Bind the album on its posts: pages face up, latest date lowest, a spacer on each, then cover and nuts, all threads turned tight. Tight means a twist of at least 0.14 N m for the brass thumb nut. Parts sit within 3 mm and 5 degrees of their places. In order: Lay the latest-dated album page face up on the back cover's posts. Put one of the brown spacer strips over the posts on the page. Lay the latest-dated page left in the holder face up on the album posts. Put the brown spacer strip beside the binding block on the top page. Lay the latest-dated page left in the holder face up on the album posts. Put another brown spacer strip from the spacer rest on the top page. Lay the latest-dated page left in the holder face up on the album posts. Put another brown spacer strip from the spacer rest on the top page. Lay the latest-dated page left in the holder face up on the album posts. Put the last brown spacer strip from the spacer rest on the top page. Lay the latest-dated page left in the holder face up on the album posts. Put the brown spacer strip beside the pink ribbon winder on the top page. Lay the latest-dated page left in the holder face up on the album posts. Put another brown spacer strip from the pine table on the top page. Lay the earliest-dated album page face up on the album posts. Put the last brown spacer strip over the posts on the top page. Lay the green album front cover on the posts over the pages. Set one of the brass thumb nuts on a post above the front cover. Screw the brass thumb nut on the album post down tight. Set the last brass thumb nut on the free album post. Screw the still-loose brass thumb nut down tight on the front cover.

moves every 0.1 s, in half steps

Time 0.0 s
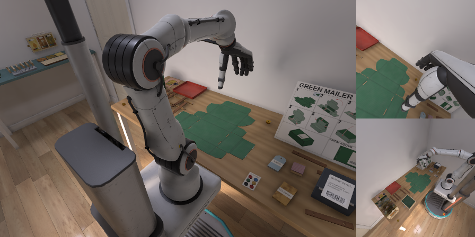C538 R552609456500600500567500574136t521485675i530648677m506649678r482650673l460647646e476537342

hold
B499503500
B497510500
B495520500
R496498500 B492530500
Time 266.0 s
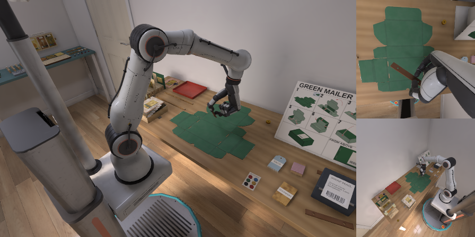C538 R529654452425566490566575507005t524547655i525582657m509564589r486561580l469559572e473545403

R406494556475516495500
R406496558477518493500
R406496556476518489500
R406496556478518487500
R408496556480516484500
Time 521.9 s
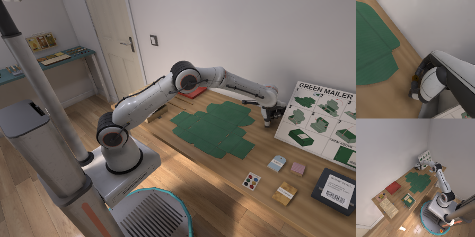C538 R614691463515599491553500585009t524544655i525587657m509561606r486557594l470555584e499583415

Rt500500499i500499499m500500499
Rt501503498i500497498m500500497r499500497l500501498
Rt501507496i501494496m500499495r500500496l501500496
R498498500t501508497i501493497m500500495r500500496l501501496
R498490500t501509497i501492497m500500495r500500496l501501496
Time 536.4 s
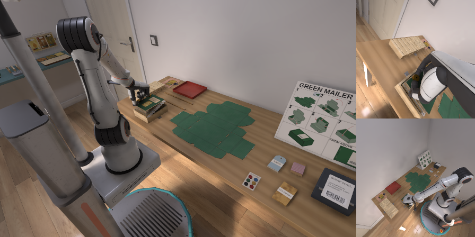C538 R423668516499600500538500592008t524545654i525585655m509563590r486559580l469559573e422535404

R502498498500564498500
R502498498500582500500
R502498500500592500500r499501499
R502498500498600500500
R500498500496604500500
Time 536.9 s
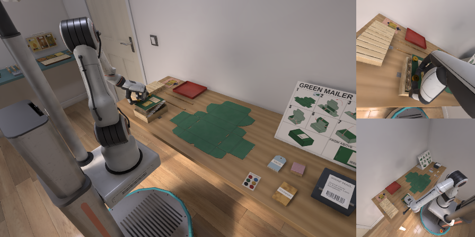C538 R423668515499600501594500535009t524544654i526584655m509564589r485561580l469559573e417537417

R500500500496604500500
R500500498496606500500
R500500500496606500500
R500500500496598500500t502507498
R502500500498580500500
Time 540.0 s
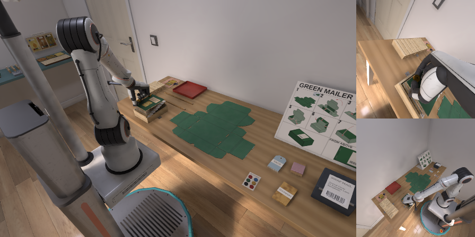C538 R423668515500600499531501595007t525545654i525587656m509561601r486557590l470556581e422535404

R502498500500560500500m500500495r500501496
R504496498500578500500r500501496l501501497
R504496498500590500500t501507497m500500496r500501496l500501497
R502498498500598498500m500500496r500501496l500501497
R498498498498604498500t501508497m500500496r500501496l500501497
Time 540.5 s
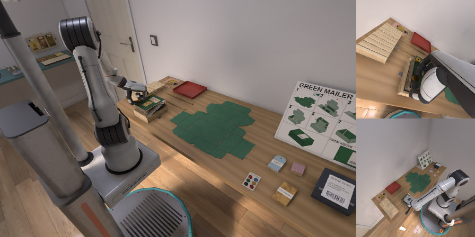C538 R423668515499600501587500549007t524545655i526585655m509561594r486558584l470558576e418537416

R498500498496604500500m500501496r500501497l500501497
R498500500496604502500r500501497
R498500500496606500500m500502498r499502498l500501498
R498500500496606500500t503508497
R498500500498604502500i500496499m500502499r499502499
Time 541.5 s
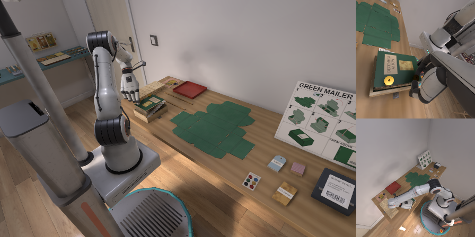C538 R421668515502600500510500400008t524546655i525586656m509564589r485561579l469560572e419557455

R500496502500584504500
R500498500500562504500
R500496500502532504500
R500496498
hold
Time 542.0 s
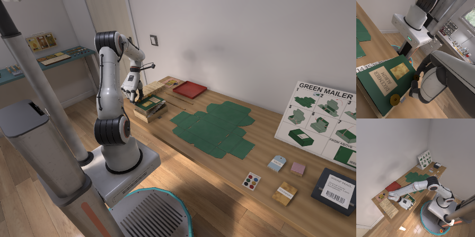C538 R421668516501600499464500407008t524546655i525586656m509564589r485561579l469560572e425557455

hold
Rt501505498i501496499
R500498498500498502500t500501500i500499500
R500498498500490500500t500499500i500501500
R500498496500480500500t500498500i500501500
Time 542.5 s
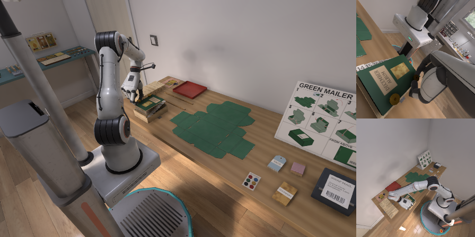C538 R421668516500600500467499406009t524546655i525587657m509564589r485561579l469560572e425557455

R500498496500462500500t500498499i500502499
R502498496500444500500t500498500i500503500
R502498496502424500500t500498500
R502498496502406498500
R502498496500400498500m500498505r500499502l500499502
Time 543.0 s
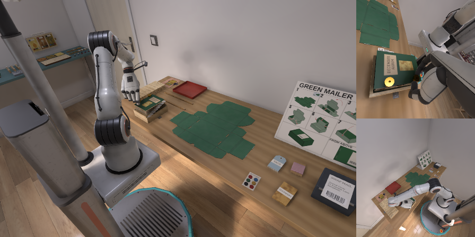C538 R421668515499600500526501403014t524542655i525590657m509564589r485561579l469560572e418555453

R502498496500398498500m500499508r500497509l501497508
R503498496502398498500m500499508r501499507l500498505
R504498498502398496500m499500509r501499504l501497505
R504498498502396496500i499501500m499499507r500500503l501498504
R504498500502398498500m500499506l501499505
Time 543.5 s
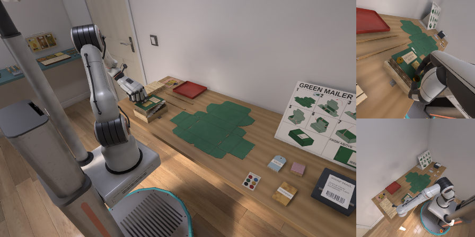C538 R422668515499600500594501466013t524542655i525590656m509562602r486558587l469555580e412545437

R504498500502398500500m500500502r499500503l501500502
R502498500502398500500m500500501r500500503l501501502
R502498498502398500500
R502500498502400500500r500499502
R502500500502402500500
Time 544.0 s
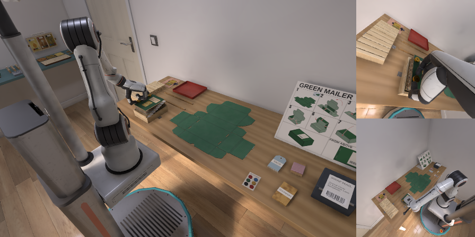C538 R423668515500600499582501558014t524542655i524591656m509562604r486558592l470556583e418537415

R500500500502406500500i500498500m500500502r500499502l500500501
R500500498502422502500i501493500
R500500496502438502500i500496500
R502498498502458502500t500504499i500499500m500500499r500500499l500500499
R502498500502482502500t500507498i500498499m500500496r500500496l501500496
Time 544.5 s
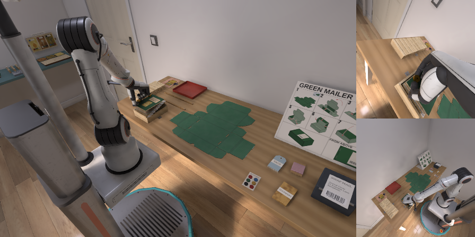C538 R423668516501600499528501596011t524542655i525587656m509561605r486557594l470556584e422535404

R502498500502506502500t501509498i501495498m500499495r500500496
R502498498502532502500t501507498m500500495r500500496l501501496
R502498498500552502500t501507498m500500495r500500496l501501496
R502498500500570500500i501495498m500500495r500500496
R502496500500584498500m500500496r500501496l500501497
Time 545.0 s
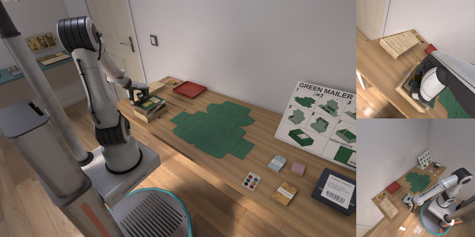C538 R423668515499600500559501581007t524546655i526585655m509561597r486557587l470557578e421536407

R502496498500596498500t501507497m500500496r500501496l500501497
R500498498498602500500m500500496r500501496l500501497
R498500498498606500500m500501496r499501496l500501497
R498498498498608500500m500501497
R498498498498606500500
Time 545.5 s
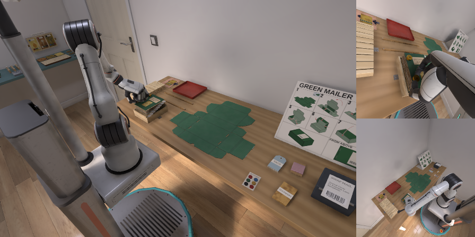C538 R422668515500600501600500499007t524546654i526585656m509562591r486558581l469559573e413541428

R498498498496604502500m500502498r500502499l500501499
R498498498496606502500
R498498500498606502500
R498500500498604502500r499502499
R498498500498606502500
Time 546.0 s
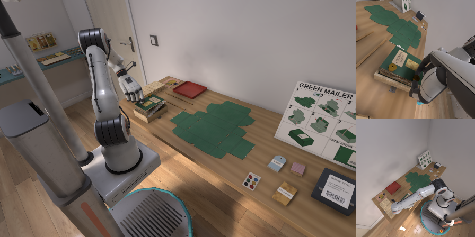C538 R422668515501600501555500416008t524546654i526586656m509564589r486560580l469560572e414553449

R498498502498606502500
R498496502500604504500
R498496502500592504500
R500496500500572502500
R498496498500544502500
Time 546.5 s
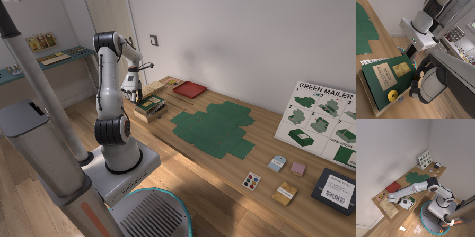C538 R421669515501600499471499404008t524546654i526586656m509564589r485561579l469560572e424558456

R500494498
R500494498502504504500
hold
R500496498
Rt501506498i500496499
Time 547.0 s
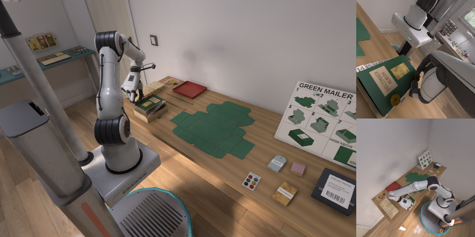C538 R421668516499600500464499407008t524546654i526586656m509564589r485561579l469560572e425557455

R500496498500498500500t501502499i500498499
R500496496t500499500i500501500
R498498496502492500500
R500498496502482500500t500498500i500502500
R500498496500466500500t500498500i500502500
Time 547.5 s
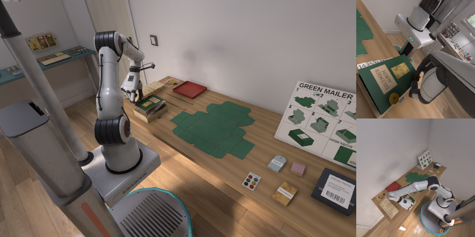C538 R421668516499600500471500404011t524544655i525587656m509564589r485561579l469560572e424557455

R500498496500450498500t500498500i500502500
R502500496500428498500t500498499
R503498494500408498500
R503498494500400498500i500501500m500499503r500499502l500499502
R503498496500396498500t500501500m500498507r501500504l499500503
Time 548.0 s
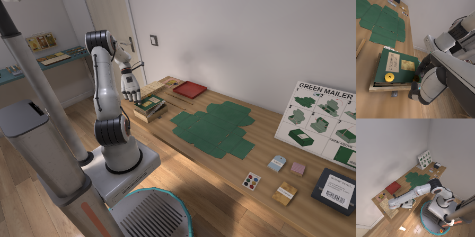C538 R421668515499600500540501408014t524542654i525589656m509564590r485561580l468560573e416554452

R503498496500396498500i499501500m500499508r501499506l500497507
R504498498502398498500m500500508r501499504l500499504
R504498498502398498500m500500506r499499503l501499503
R504498498502398498500t500501500m500500503r499499503l501500502
R504498500502398498500m500499502
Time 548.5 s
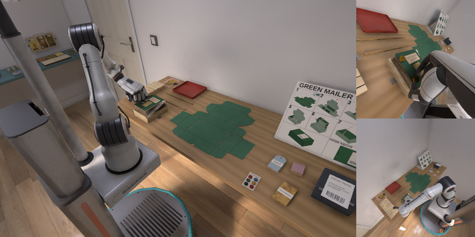C538 R422668515499600499598501481014t524542654i525590656m509562601r486559587l468558579e412544434

R504498500502398498500r500500503
R504498500502398500500t500501500r500499502l501499501
R504500500502398500500
R502500500502402500500r500499501l501499501
R500500498502406502500m500500504r500499504l501499504
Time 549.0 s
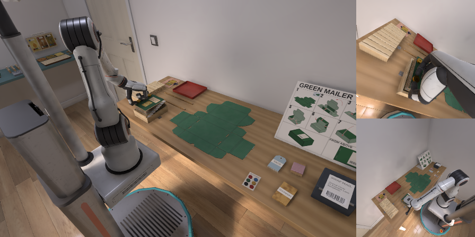C538 R423668515500600499572501569013t525541655i525590656m509561602r486558590l469556581e419536412

R500500498502418502500t500501500i501495501
R500500498502436502500i501494501
R500500500502454502500t500504499i500499500m500501500r501500500l501500500
R502498498502476502500t500508498i500497498m500500496r500500496l501500496
R502498498502500502500t500509497i500496497m500499495
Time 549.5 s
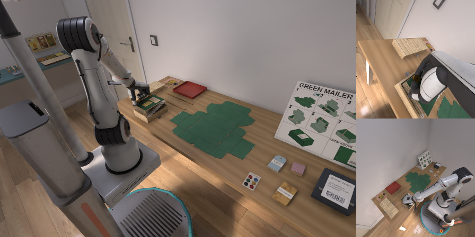C538 R423668516500600499527500596009t525544654i525586656m509562604r486557592l470555584e422535404

R502498498500526502500i501495498m500500495r500500496l501501496
R502498500500548502500m500500495r500500496l501501496
R502498500500568500500t501506498m500500495r500500496
R504496498500582498500m500500496r500501496l500501497
R502496498500594500500m500500496r500501496l500501497
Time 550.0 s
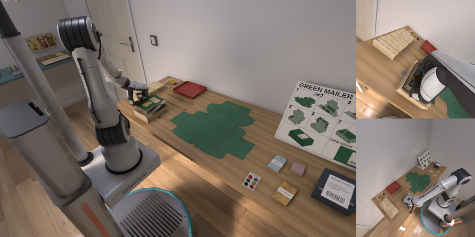C538 R423668515499600500569500573007t524545654i526585655m509561596r486557586l470557577e420536410

R500498498500602500500m500500496r500501496l500501497
R500500496498606500500
R498500496496604500500i500497499m500501497r499501497l500501497
R498498498496604500500
R498500498496606500500
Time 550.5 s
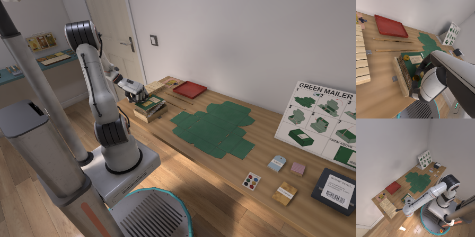C538 R422668515500600501599500484007t524545655i525585656m509562590r486558581l469559573e412543432

R498500498496606502500t502508497i501495498m500502498r500502499l500501499
R496500498498606502500
R496498500498606502500
R498498500498604502500
R498498500500604504500
